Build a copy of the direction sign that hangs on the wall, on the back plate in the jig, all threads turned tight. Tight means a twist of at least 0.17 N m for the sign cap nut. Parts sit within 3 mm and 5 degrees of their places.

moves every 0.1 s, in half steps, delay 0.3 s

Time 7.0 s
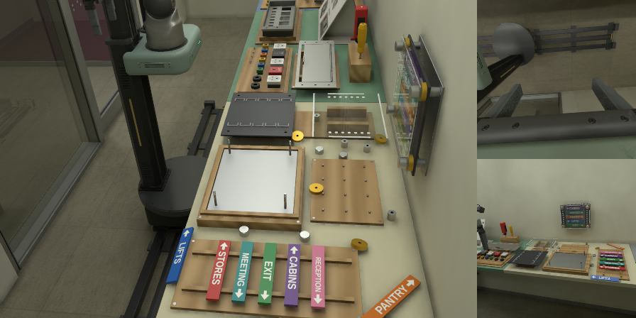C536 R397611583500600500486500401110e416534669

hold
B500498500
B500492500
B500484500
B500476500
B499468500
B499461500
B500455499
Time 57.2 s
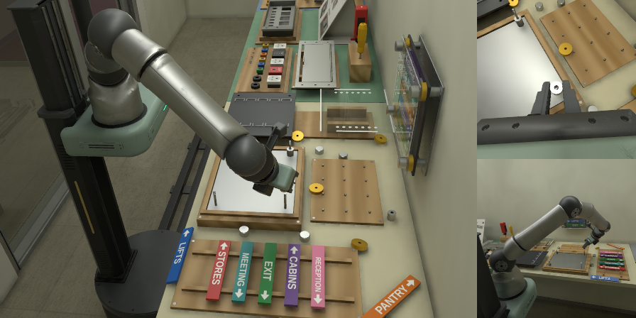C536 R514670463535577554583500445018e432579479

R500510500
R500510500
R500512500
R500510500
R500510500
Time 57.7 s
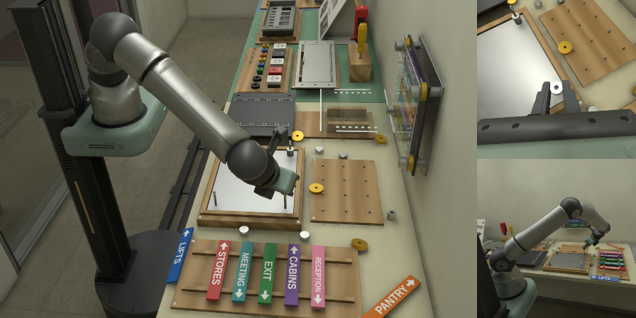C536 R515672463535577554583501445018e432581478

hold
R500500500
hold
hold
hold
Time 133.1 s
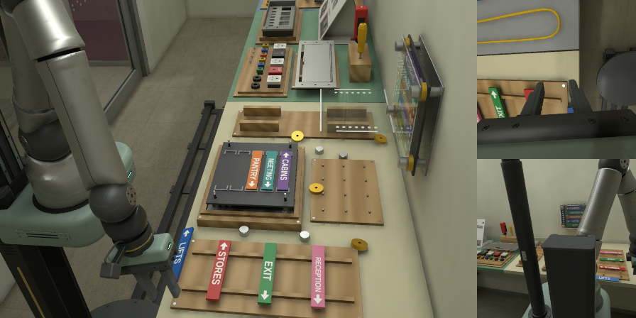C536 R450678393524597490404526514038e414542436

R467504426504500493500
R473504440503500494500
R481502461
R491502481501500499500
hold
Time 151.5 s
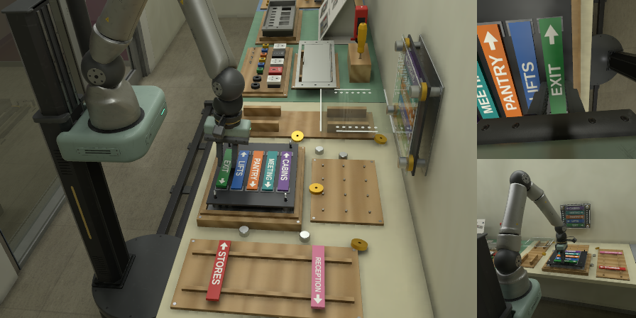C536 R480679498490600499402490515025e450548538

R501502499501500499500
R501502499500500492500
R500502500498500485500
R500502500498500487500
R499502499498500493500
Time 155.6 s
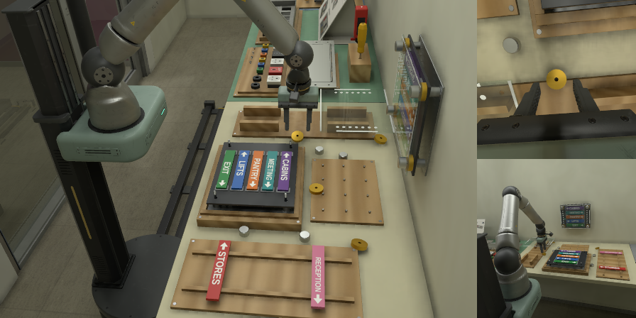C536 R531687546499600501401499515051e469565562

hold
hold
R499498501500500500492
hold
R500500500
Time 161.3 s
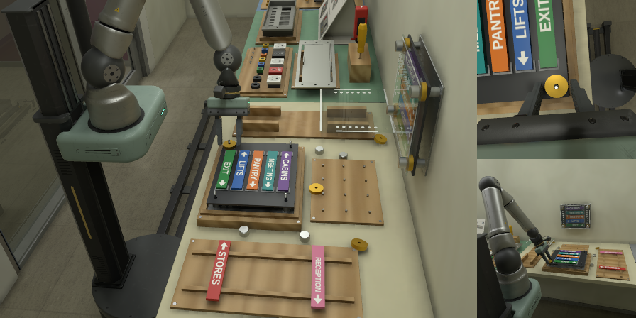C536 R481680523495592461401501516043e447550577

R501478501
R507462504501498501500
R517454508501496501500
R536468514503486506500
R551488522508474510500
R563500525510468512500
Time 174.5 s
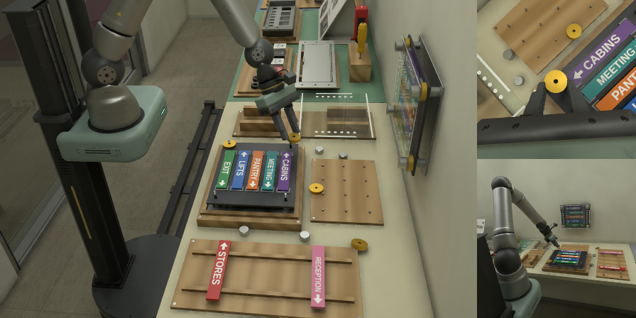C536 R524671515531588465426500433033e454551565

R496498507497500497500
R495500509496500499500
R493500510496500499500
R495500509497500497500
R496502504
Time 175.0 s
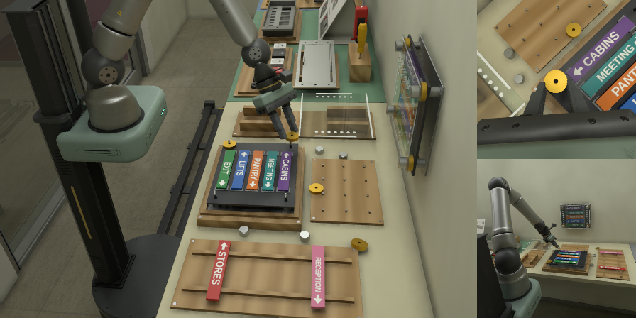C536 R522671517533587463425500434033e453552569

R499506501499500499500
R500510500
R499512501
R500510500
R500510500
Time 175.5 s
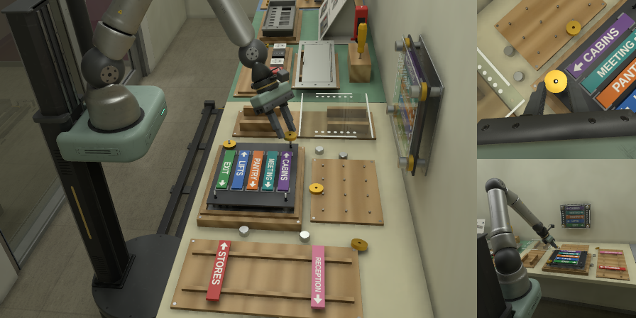C536 R521672518534586462425500434033e452553573

R500510500
R500510500
R500500500
hold
hold
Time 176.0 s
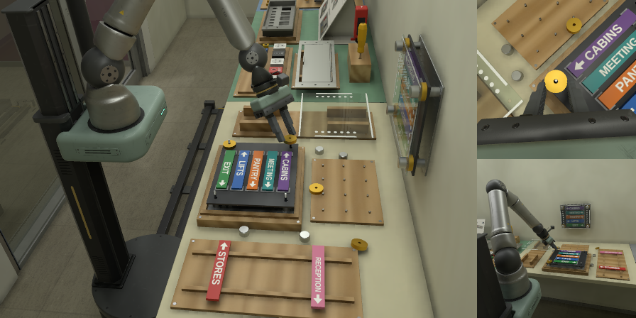C536 R521675518535585461425500434033e454554574

hold
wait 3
R499502499
hold
R500504500
hold
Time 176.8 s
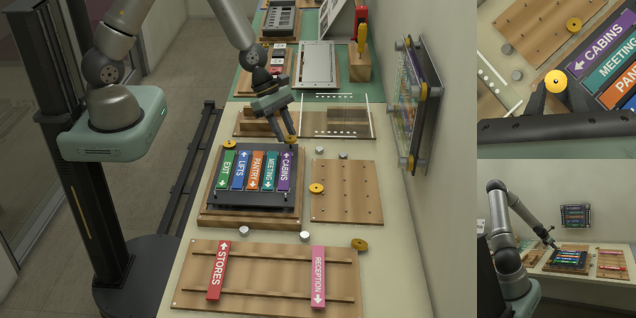C536 R521675518534586461425500433033e454554574

R499504501
hold
R499502501
hold
R499502501
R499502501
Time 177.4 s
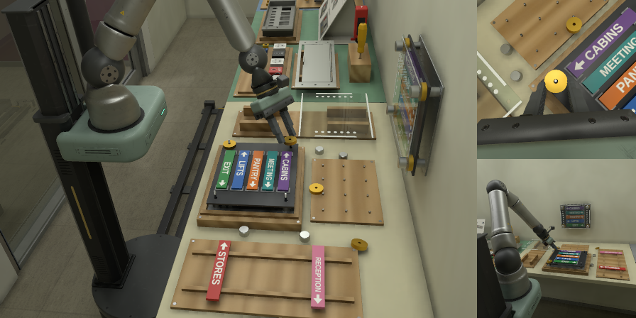C536 R521675518535585461425500433033e455555574

R499504501
hold
hold
hold
R499502501
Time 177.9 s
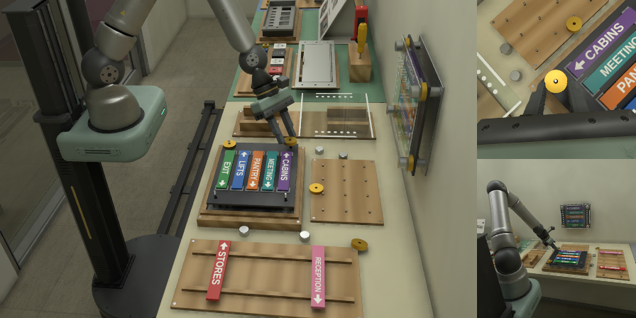C536 R521676518535585461425500434033e456555574

R499504501
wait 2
R499502501
hold
R499502501
R497502500
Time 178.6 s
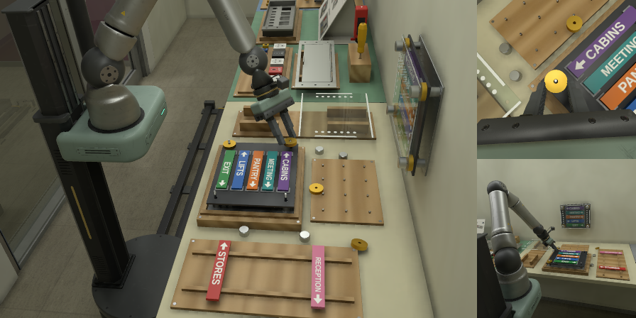C536 R521677518535585461425500434033e456556574

R497504500
hold
R497502503
hold
R499502501
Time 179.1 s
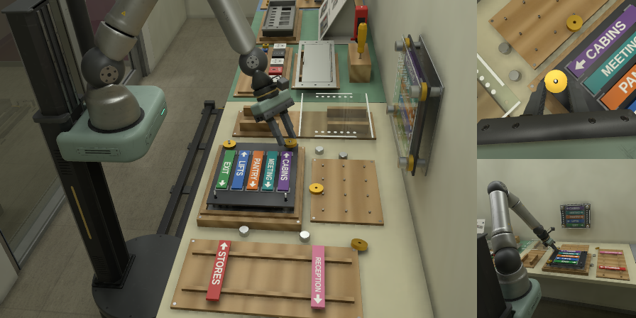C536 R521677518535585461425500433033e456556574

R499504501
hold
hold
R499502501
R499504501
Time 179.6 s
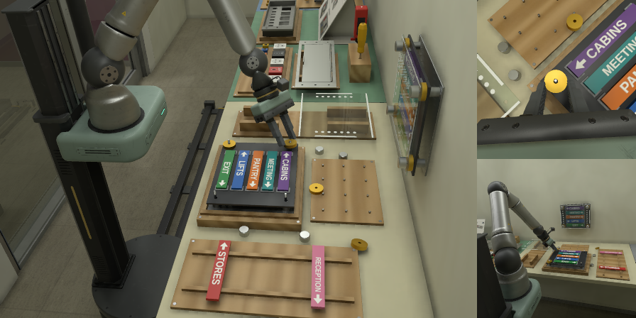C536 R521678518534585461425500434033e457556574

R499504501
R499502501
R499502501
R499504501
hold
R499502501
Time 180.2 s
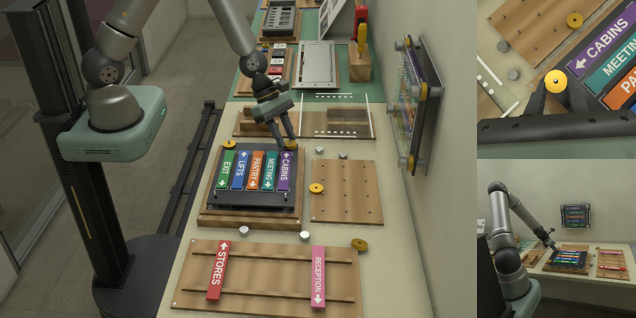C536 R521679518534585461425500434033e457557574

R499502501
R499502501
R499504501
hold
hold
hold
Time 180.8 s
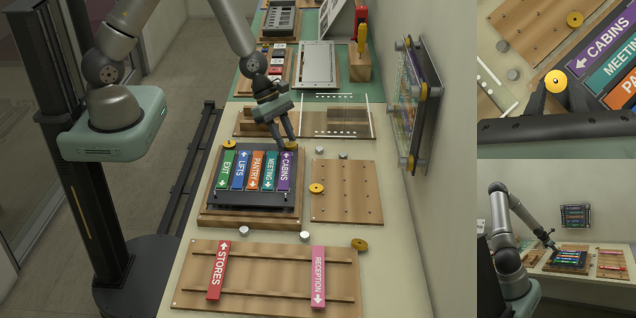C536 R521680518535585461425500434033e458557574

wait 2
R500504503
R500504500
R499502499
R499502501
hold
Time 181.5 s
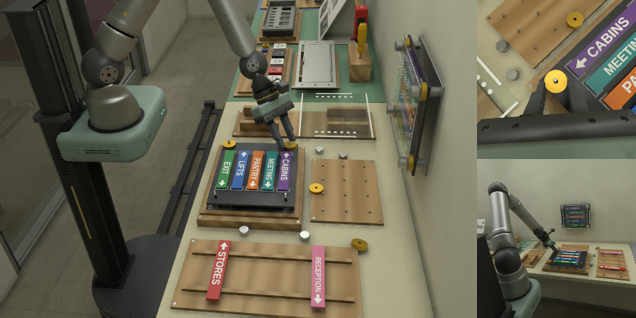C536 R521680518534585461425500434033e458557575

R500504503
R500506503
hold
R500504500
hold
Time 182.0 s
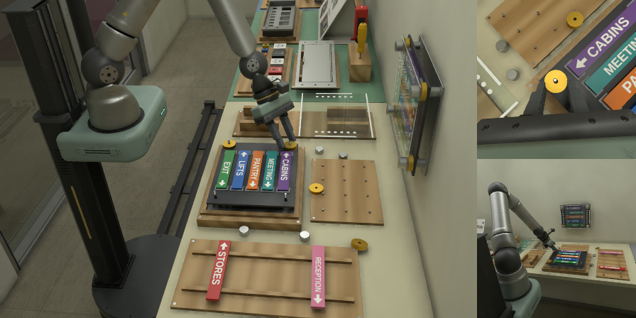C536 R521680518534585461425500434033e458557575

R500504500500498500500
hold
R500504503
hold
hold
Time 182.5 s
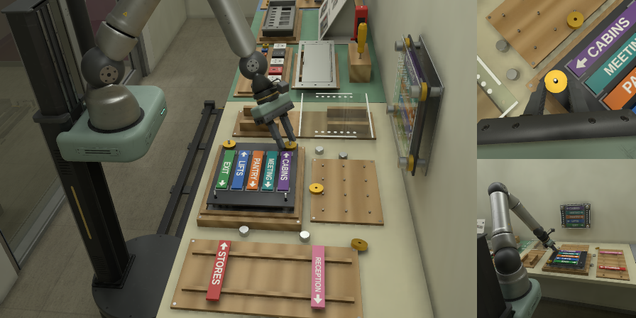C536 R521680518535585461426500433033e458558575

R502504504
R503504503
R503502503500500500500
R503502500
R504504498
R503504497
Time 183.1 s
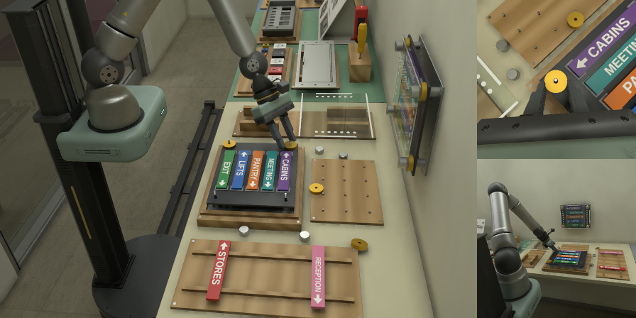C536 R521680518535585461426499433033e458558575

R501502496
R500502494
R497504494
R496504496
R494504497
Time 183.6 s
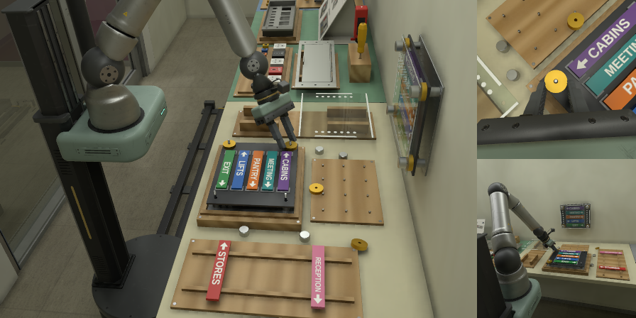C536 R522680518535585461426499433033e458558575

hold
R491504498
hold
R492504500
R493504502
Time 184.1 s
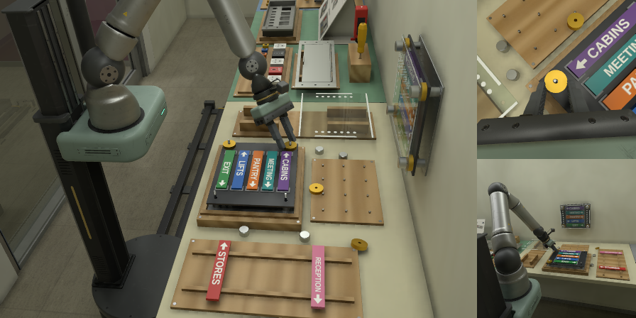C536 R521680518536585461426500433033e458558575

R494504503
R496504504
R497504506
R500504503501500501500
R501504501501498501500
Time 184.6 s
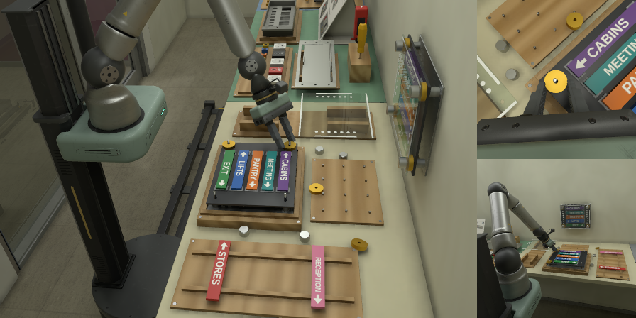C536 R521680518536585461426500433033e458558575

R503504500
hold
hold
R503502500
hold
R504504501
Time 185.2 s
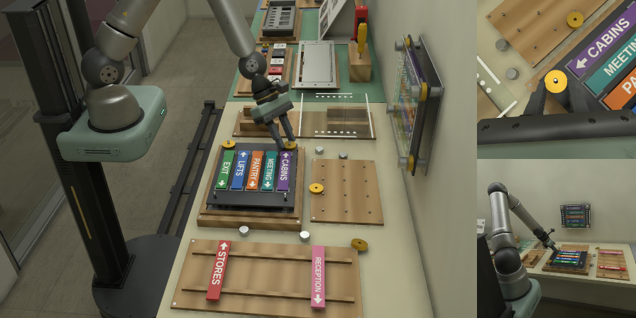C536 R521680518535585461426499432033e458558575

R506504500
R506504500
hold
R507502501
R508502497
R508504497
R508504497500500500500
R506502497
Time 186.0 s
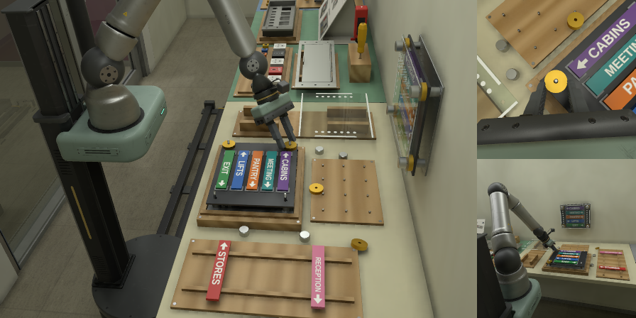C536 R521680518535585461426499433033e458558575

R505502494
R503504494
R501504496
R500504497
R500502494
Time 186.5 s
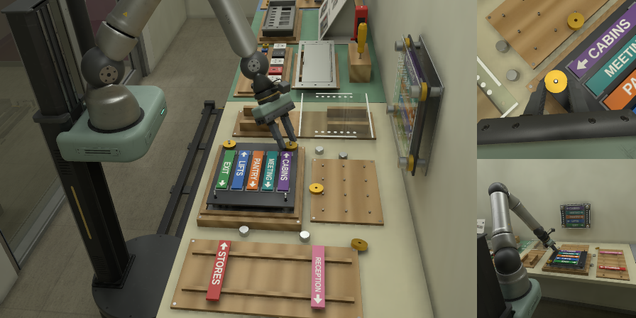C536 R522680518534585461426499433033e459558574

R500500492
R500498492
R499498489
R499500489
R498502490
R498504490
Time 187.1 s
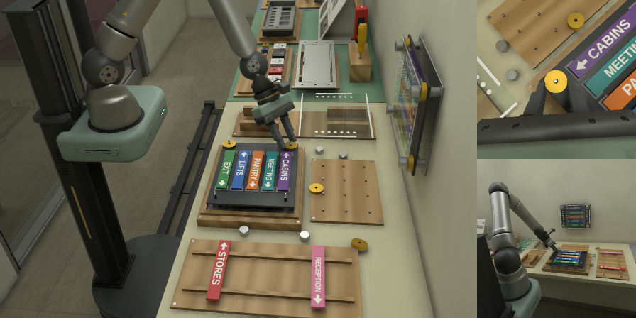C536 R522680517535586461426499432033e458557573

R500504492
R500504494500500500500
R500504497500498500500
R500504500
R499504501500498500500
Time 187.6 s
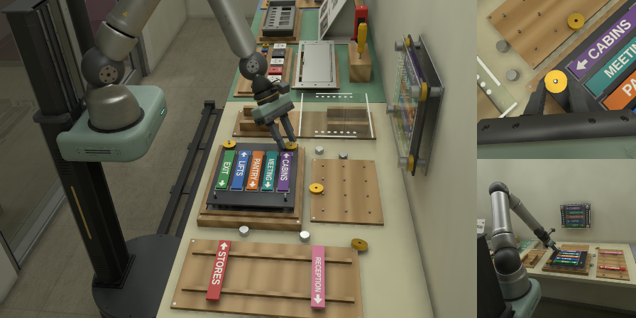C536 R522680517535585462427500432033e458557573

R500504503
hold
hold
R501502501501498501500
R499502501
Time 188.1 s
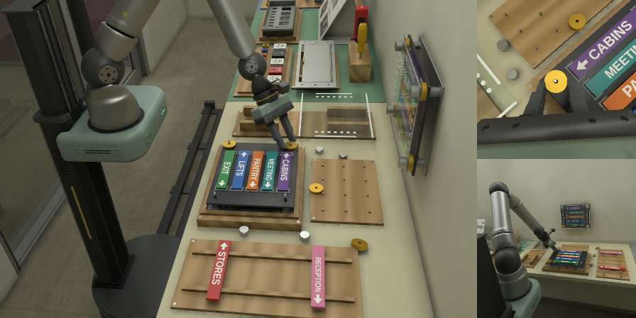C536 R522680517536585462428500431033e458557573

hold
R497504500500500500500
R496504499
hold
R494502500
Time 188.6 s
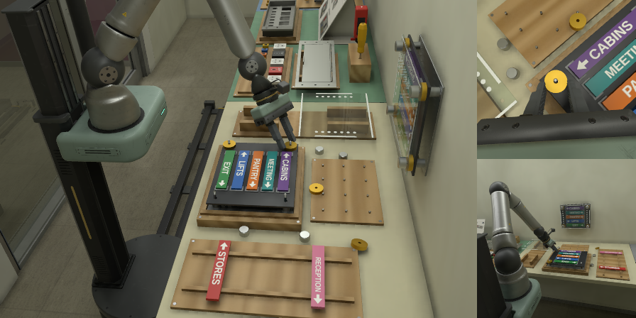C536 R521680518536585462429499430033e458557573

R492504500
R492504500
R490504502
R492504503
hold
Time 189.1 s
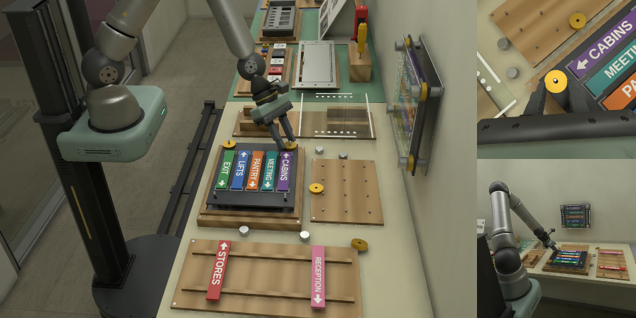C536 R521680518537585462429500430033e458557573

R492502503
R494500503501500501500
R497496503501498501500
R500496500
R500500500
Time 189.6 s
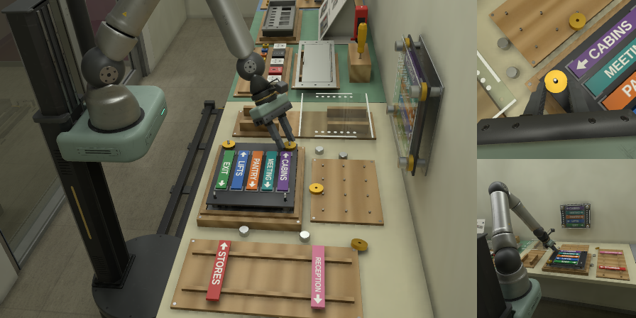C536 R521680518537585462429500430033e458557574

R501504501500498500500
R501504501
R500504500
hold
hold
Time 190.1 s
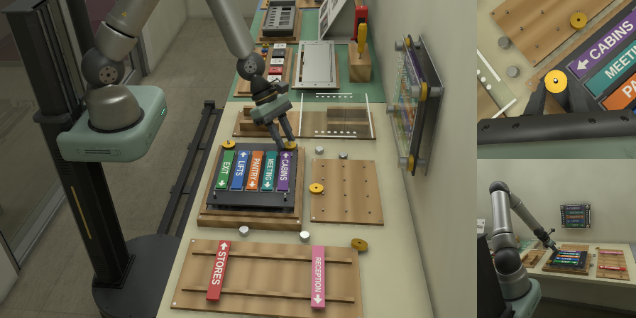C536 R521680518537585463430500429033e458556572

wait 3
R501504501
R500504503
R502504504
R503504506
R505504507
R506504508
R508504510
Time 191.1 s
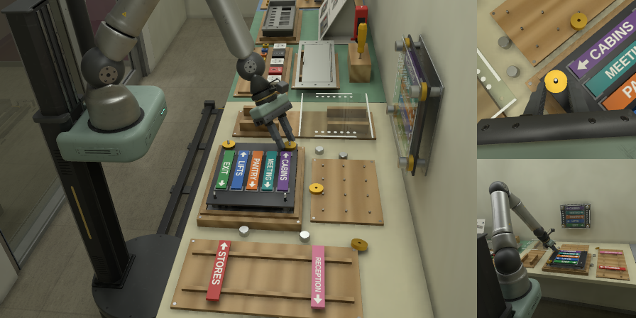C536 R521680518537585463430499429033e458557573

R509502508
R510502509
R510500507501500499500
R507498504501502499500
R504496501501504499500
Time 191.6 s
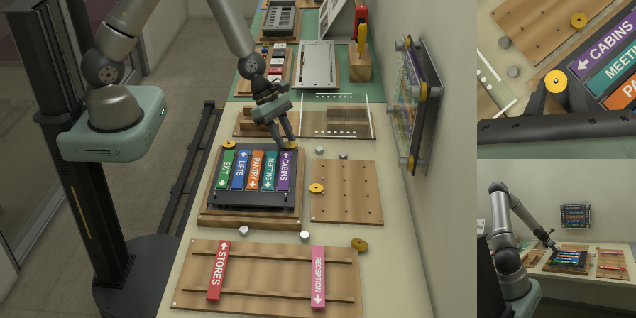C536 R521680518536585462429499429033e458557574

R501498499501504499500
R500500500501504499500
R500502500500504500500
R500504500500504500500
R500506500
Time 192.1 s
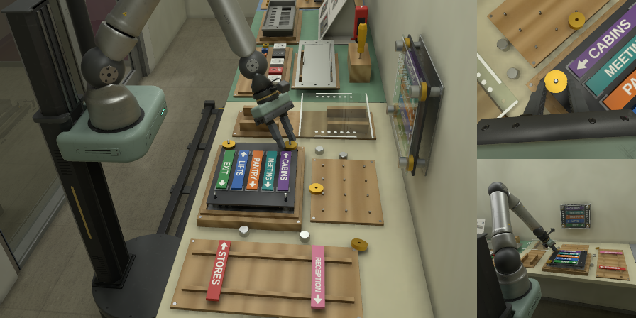C536 R521680518535585462427499432033e458557574

hold
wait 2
R499504499
hold
hold
R501504499
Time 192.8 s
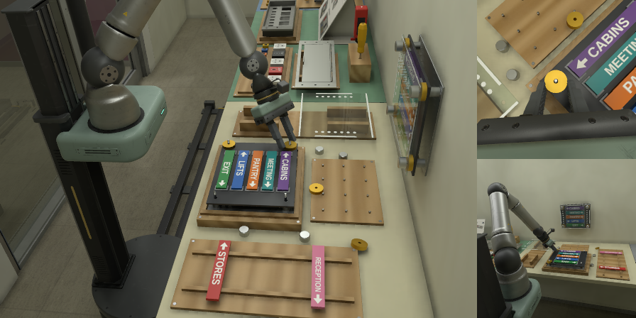C536 R521680518534585460425499434033e458558575

hold
R503504497
R504504496
R505504494
R507504493
hold
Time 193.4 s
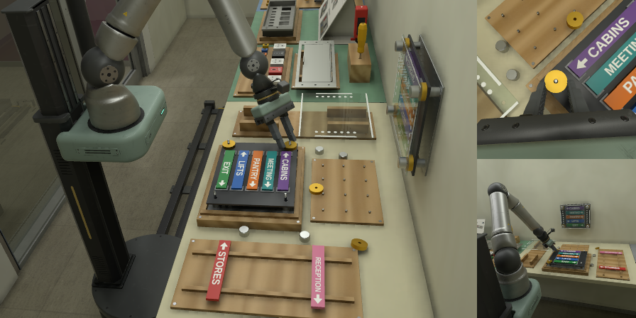C536 R521680518534585461425499434033e458558575

R504504493
R505504491
R504502490
R502500491
R500498494
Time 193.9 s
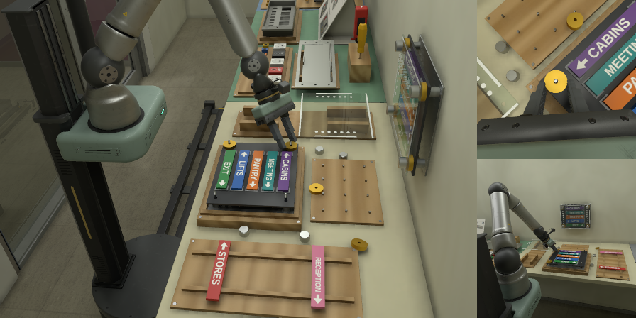C536 R522680518534586461425499434033e459558574

R498496496
R499498499
R499502499
R499504499
R500504500500498500500
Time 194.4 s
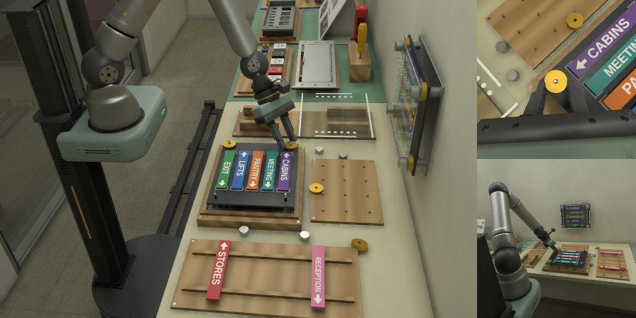C536 R522679517534586461425500433033e458557574

R500506500
hold
R500504500
hold
hold
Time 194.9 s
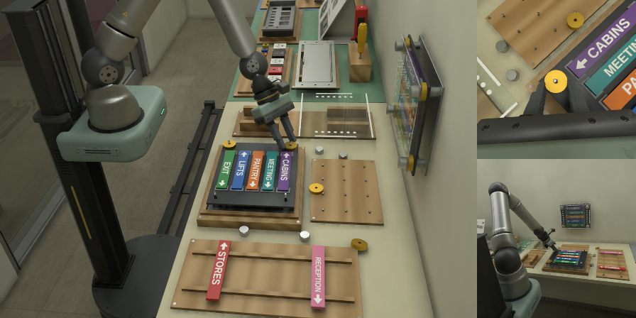C536 R522680517535585461426500433033e458557574

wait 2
R499504499
R497504497
R496504496
R494504497
R493504496
R490504493
R488504495
R489504498
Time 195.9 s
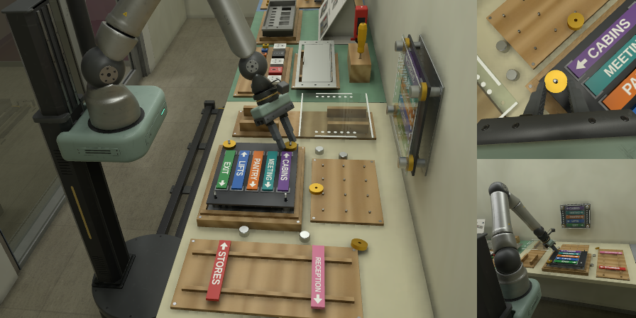C536 R522680517536585462426500432033e458557574

R490504499499500501500
R496506499500498503500
R499504499500496503500
R501504501500494503500
R504504501
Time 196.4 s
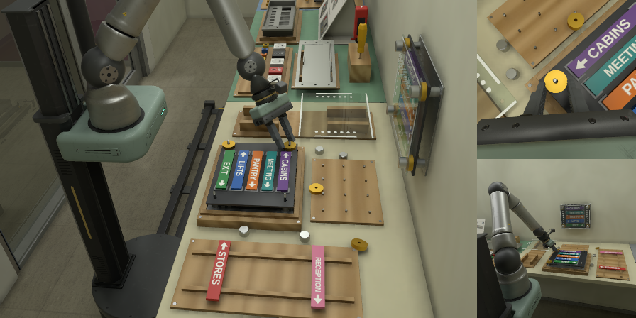C536 R521680518536585462427500431033e458557574

R504504501500498500500
hold
hold
R501504501
hold
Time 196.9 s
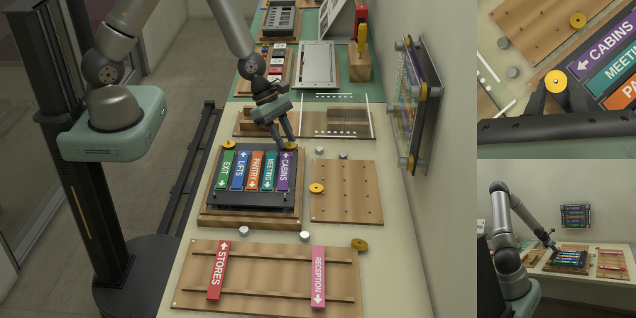C536 R521680518536585463429499429033e458557572

hold
R501502501500500500510
R501500501500500500507
R500490500
R500478500
R504462493
R508454480500496503500
R516468455500486508500
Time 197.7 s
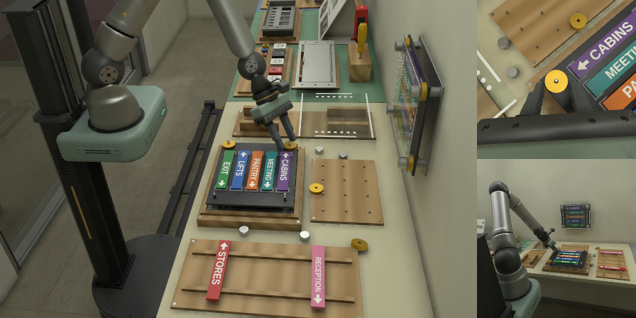C536 R521679518536585462429499429040e457556573

R525492431499476516503
R531504415498472517500
R531508412498470517500
R531510409498470517500
R533510408499470516503
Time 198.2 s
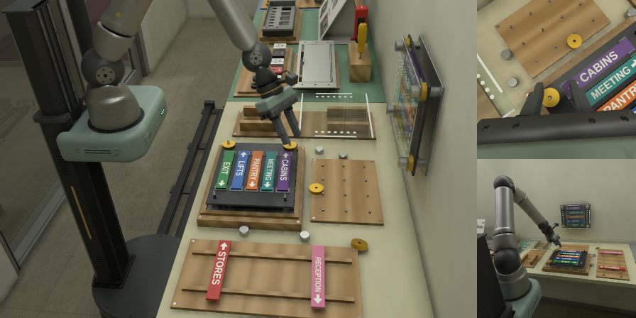C536 R525671508534587466437494422043e455551559

R533508408501470514500
R533508408501470514500
R533510408501470514500
R533510408499470513500
R531508409499468513500
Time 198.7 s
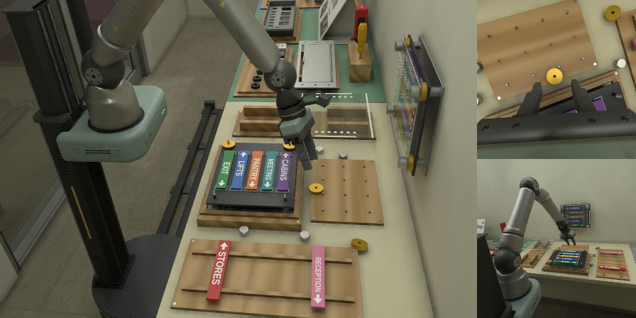C536 R534674483529592474464485408046e459556528

R531508409502468513504
R533510408502470510500
R533510411502470510500
R529508424502472510500
R524506435500476508500
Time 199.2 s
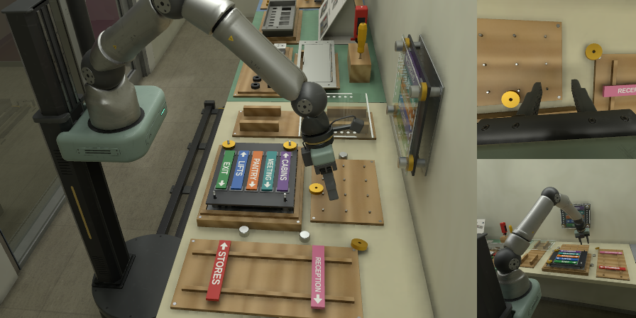C536 R543676458522596482495483402049e461572503

R518504454499484504500
R510504471499492501500
R505500488500496500500
hold
hold
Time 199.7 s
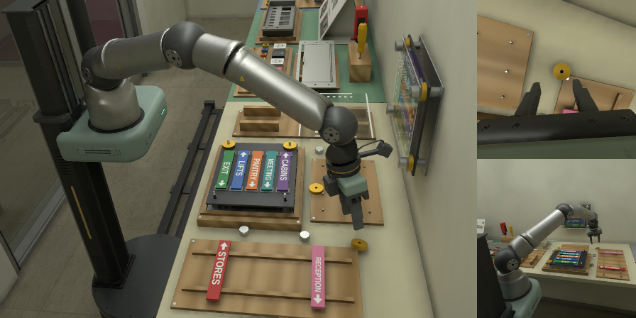C536 R550678439517598489519485403050e466594490

hold
hold
R501504499500498500500
R503510497499494499500
R507522495499486499500
R508530497499482499500
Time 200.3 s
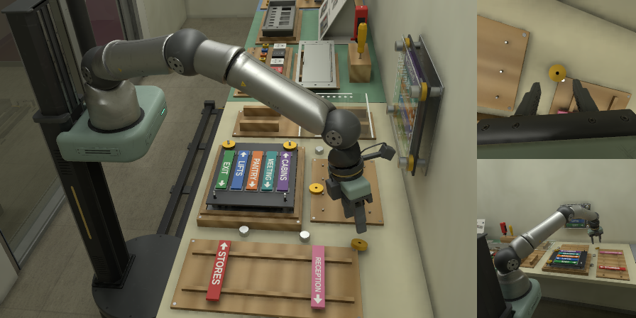C536 R550678436518598489522485404050e466596489

R508534497499482499500
R508530497500482497500
R510530495
R507532495500496500500
R507528498
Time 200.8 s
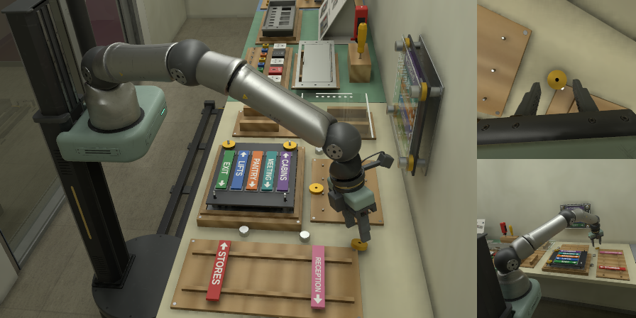C536 R552685436520598491535484408050e467601487

R504520498
R501510499
hold
hold
R500500500500500500494
